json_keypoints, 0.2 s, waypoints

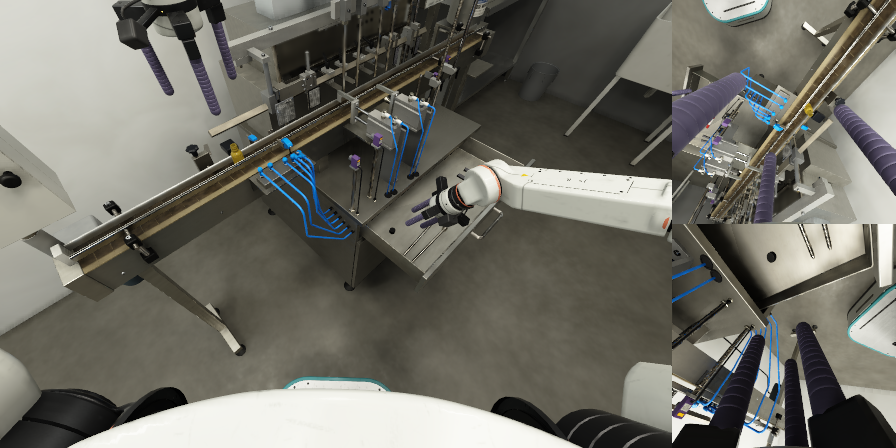R 603 -222 860, 23 40 -89, -38 -80 -46, 45. L 594 244 1251, 0 0 -100, 0 100 0, 116. Camera 128 1 1513, 57 1 -82, 2 -100 0
{"right": {"points": [574.8, -270.4, 966.4, 614.8, -196.1, 875.2, 590.2, -247.9, 845.1]}, "left": {"points": [593.7, 244.0, 1371.4, 593.5, 312.0, 1251.4, 593.6, 176.0, 1251.3]}}

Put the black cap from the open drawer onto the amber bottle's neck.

{"right": {"points": [592.5, -284.8, 918.4, 638.6, -208.0, 832.3, 612.1, -256.7, 799.0]}, "left": {"points": [593.6, 244.1, 1371.4, 593.5, 312.2, 1251.4, 593.6, 176.2, 1251.4]}}
